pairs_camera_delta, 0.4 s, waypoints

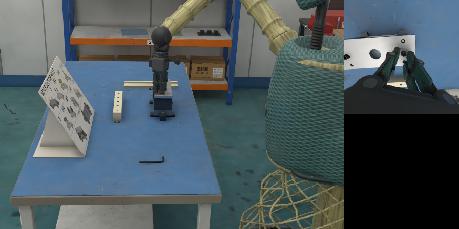R -53 -118 2147, -3 91 41, -29 39 -88, 20. Base. Camera 922, 3 -91 -42

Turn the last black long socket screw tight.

position x=+2 y=+6 z=-12 rotation rx=+1.8 ry=-46.9 rz=-21.5 | base forward=+0 left=+0 turn_left=+0.0
